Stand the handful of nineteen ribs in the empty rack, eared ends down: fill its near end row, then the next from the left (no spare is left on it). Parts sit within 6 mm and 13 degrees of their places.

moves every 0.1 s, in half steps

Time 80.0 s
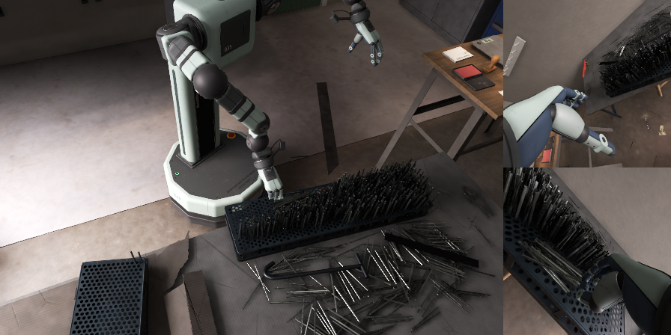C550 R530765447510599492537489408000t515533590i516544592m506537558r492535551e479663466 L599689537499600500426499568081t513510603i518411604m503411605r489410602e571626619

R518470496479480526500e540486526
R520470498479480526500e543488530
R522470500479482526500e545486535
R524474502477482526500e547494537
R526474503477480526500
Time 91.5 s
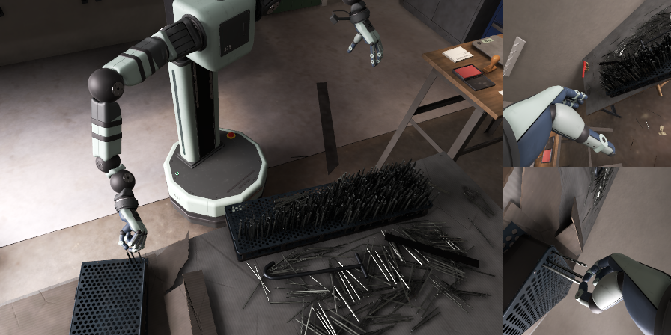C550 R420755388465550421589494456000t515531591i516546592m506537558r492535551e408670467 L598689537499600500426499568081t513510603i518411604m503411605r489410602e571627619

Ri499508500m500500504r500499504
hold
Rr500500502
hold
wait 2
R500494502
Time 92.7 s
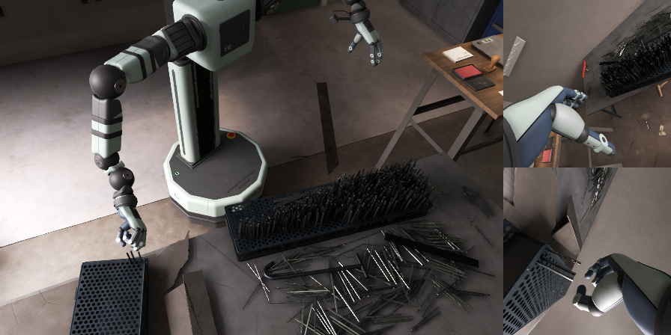C550 R420752388465550421589493456008t515525591i515554592m506537562r492534555e410667466 L598689537499600500426499568081t513510603i518411604m503411605r489410602e571627619

hold
hold
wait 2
R503482508t499497500i499503500
R508464517502500500500t499493501i499506500e516458500
R526448527504502496500t499492499i499509499
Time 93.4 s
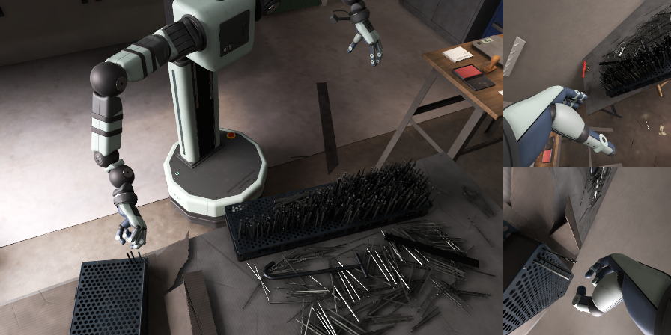C550 R421749389465551421590494456012t514522591i514557592m506537562r492534555e412663466 L598689537499600501426499568081t513510603i518411604m503411605r489410602e571627619

R542448538509508491500t499491499i499511499
R566462549515512485500t499489501i499511501
R581482554520516480500t499488505i499511505
R589494555522516476500t499490506i499509506e521458510
R591496553522516476500e511468511
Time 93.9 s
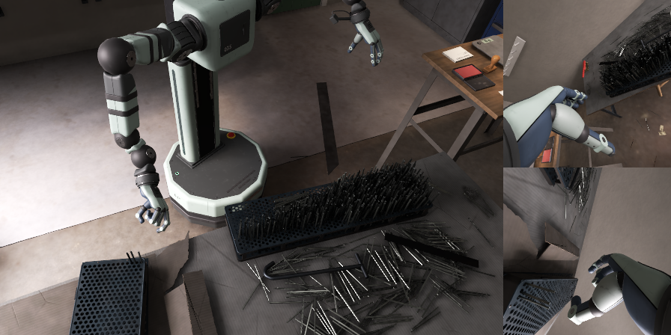C550 R438742401466566433583488445036t513507595i513573596m506537562r492534555e420647468 L599689537499600501426499568081t513510603i518411604m503411605r489410602e571627619

R591496553524516476500t500496503e509474509
R591496555524518476500i500501501e512480505
R589496555524518476500t500499501i500500501e514488501
R589496553524518476500e520496496
R587496553524516476500e529500491
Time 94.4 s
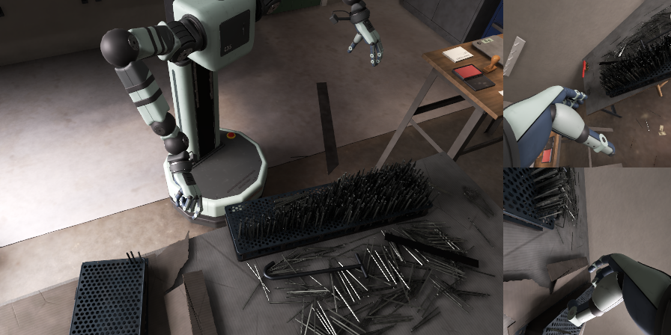C550 R463742415474585454570484430041t513503597i512576598m506537562r492534555e423642469 L598689537499600500426499568081t513510603i518411604m503411605r489410602e571627619

R587496553522518476500e541502488
R587498553522518476500e554500487
R587498553524518476500e563498488
R587498553524518478500e569498489
R587498553524518476500e571498493
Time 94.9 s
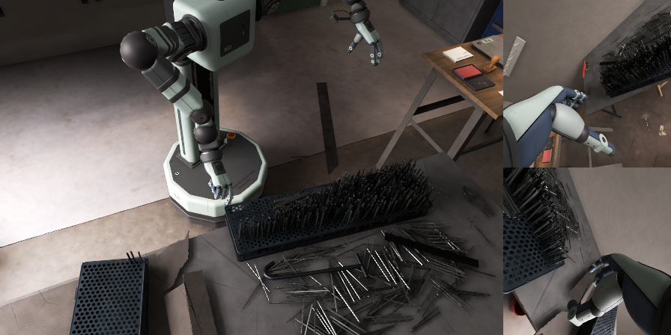C550 R487742429488596476554486417040t513503597i512575599m506537562r492534555e437642466 L599689537499600500426499568081t513510603i518411604m503411605r489410602e571627619

R587500553522518476500e569498497
R587502553522518476500
R584512548524518476500
R580528544525518474500
R573552539522516476500
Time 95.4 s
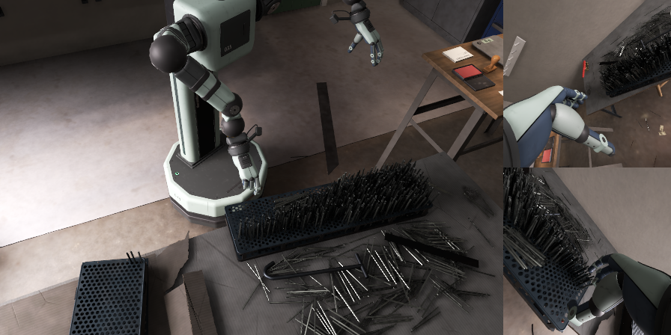C550 R510746442508600498538495408040t513503597i512575599m506537562r492534555e454644465 L599689537499600500426499568081t513510603i518411604m503411605r489410602e571627619

R561570532520514478500
R544574520516512481500
R529568513512510485500
R515548508507506491500
R508528505505502494500
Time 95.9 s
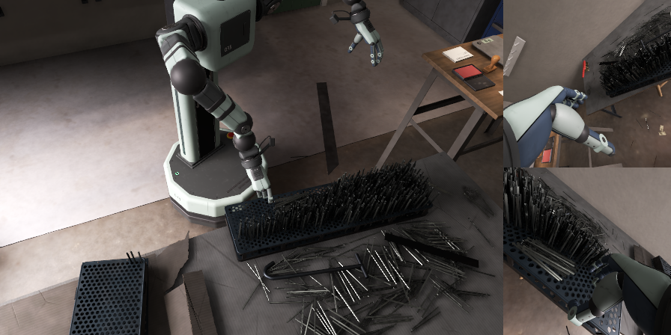C550 R522763447522597509529503404040t513503597i512575599m506537562r492534555e464658462 L599689537499600500426499568081t513510603i518411604m503411605r489410602e571627619

R504512502502502496500
R500508502
hold
R500500500
hold
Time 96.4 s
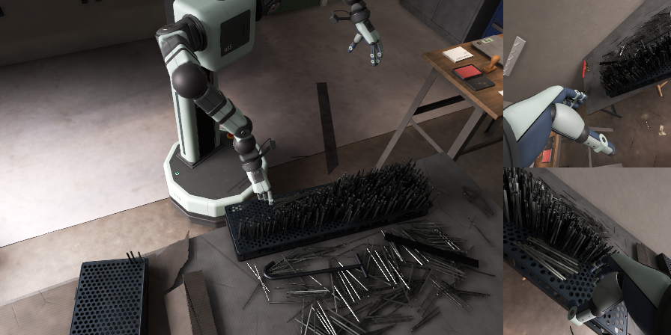C550 R523765448524597510528503404040t513503597i512575599m506537562r492534555e465660461 L599689537499600500426499568081t513510603i518411604m503411605r489410602e571627619

hold
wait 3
R496500500
hold
hold
hold
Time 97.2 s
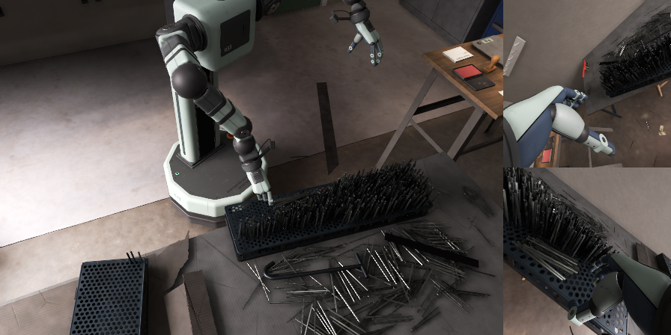C550 R522765447524597510528503404040t513503597i512575599m506537562r492534555e465660461 L599689537499600500426499568081t513510603i518411604m503411605r489410602e571627619

R515504515
R531510531
R548516547500498500500
R555520552
R550518547
